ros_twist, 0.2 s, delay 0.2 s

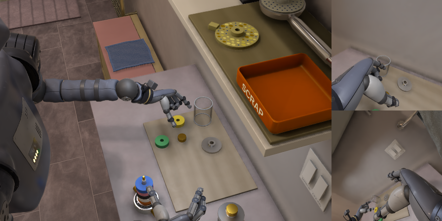R 428 -85 348, 9 99 -14, 99 -11 -12, 96, tips 15 -12 123, 21 106 124, 4 106 125, -13 107 122, -28 104 102. L 498 364 136, 54 -42 -73, -62 -79 -1, 61, tips 15 5 124, 15 -99 125, 6 -43 75, -10 -40 66, -21 -39 60. Camera 379 -590 1140, 5 70 -72, 100 -9 -2

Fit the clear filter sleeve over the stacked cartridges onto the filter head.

right_twist: {linear: {x: 0.000, y: 0.000, z: 0.000}, angular: {x: 0.00, y: 0.00, z: 0.00}}
right_gripper: {position: 0.096}
right_thumb: {thumb_x: 0.000, thumb_y: 0.000, thumb_z: 0.000}
right_index: {index_x: 0.000, index_y: 0.000, index_z: 0.000}
right_middle: {middle_x: 0.000, middle_y: 0.000, middle_z: 0.000}
right_ring: {ring_x: 0.000, ring_y: 0.000, ring_z: 0.000}
right_little: {little_x: 0.000, little_y: 0.000, little_z: 0.000}
left_twist: {linear: {x: 0.121, y: 0.159, z: -0.007}, angular: {x: -0.04, y: -0.04, z: 0.31}}
left_gripper: {position: 0.060}
left_thumb: {thumb_x: 0.000, thumb_y: 0.000, thumb_z: 0.000}
left_index: {index_x: 0.000, index_y: 0.000, index_z: 0.000}
left_middle: {middle_x: 0.000, middle_y: 0.000, middle_z: 0.000}
left_ring: {ring_x: 0.000, ring_y: 0.000, ring_z: 0.000}
left_little: {little_x: 0.000, little_y: 0.000, little_z: 0.000}
